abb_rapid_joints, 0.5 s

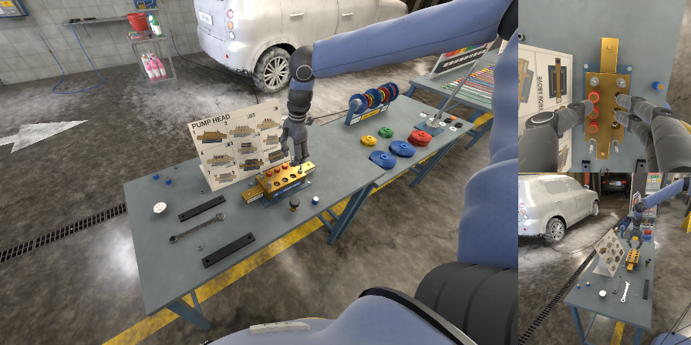R joints 117 47 -126 115 -69 10 -42, 691 -308 146, 1 0 -100, -96 -28 -1, 37, tips 0 -31 177, 15 29 178, -15 29 178. Torso joints 720. Base. Head -15 46. Camera 134 -27 696, 67 -18 -72, -26 -97 0
MoveAbsJ [117.4,47.1,-125.9,115.2,-68.7,9.7,-41.9], vmax, fine, tool0;
g_MoveTo 36.9;
Set_thumb [0.0,-30.6,177.0];
Set_index [15.2,28.8,177.8];
Set_middle [-15.2,28.9,178.1];
Set_torso [719.6];
Set_base [0.0,0.0,0.0];
Set_head [-14.9,46.2];

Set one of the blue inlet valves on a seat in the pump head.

MoveAbsJ [118.0,55.5,-129.0,127.3,-68.8,3.0,-39.0], vmax, fine, tool0;
g_MoveTo 37.7;
Set_thumb [0.0,-30.5,177.0];
Set_index [15.2,29.0,177.8];
Set_middle [-15.2,29.1,178.0];
Set_base [0.1,0.0,0.0];
